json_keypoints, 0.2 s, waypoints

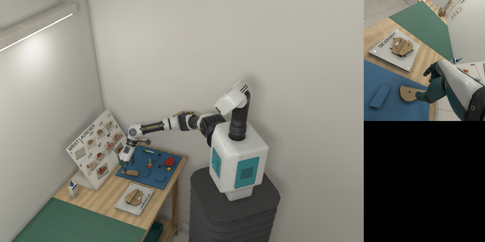R 366 -527 72, 2 0 -100, 74 67 2, 32, tips 15 14 125, 15 79 126, 7 44 74, -10 41 66, -21 39 60. Base. Camera 533 901 1450, -26 -76 -59, -95 32 1
{"arm": {"points": [364.2, -527.4, 192.3, 346.8, -544.5, 71.9, 385.7, -509.5, 72.7], "thumb": [15.5, 14.0, 124.7], "index": [15.1, 78.9, 125.7], "middle": [6.5, 43.9, 73.9], "ring": [-9.9, 40.7, 66.0], "little": [-21.0, 39.3, 59.7]}, "base": [0.0, 0.0, 0.000]}

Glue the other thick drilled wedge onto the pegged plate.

{"arm": {"points": [345.2, -542.6, 184.0, 332.0, -562.7, 63.6, 361.7, -520.1, 64.5], "thumb": [15.3, 13.8, 124.5], "index": [15.1, 79.1, 125.7], "middle": [6.6, 43.5, 73.7], "ring": [-9.9, 40.7, 65.7], "little": [-20.7, 39.3, 59.8]}, "base": [0.0, 0.1, 0.000]}
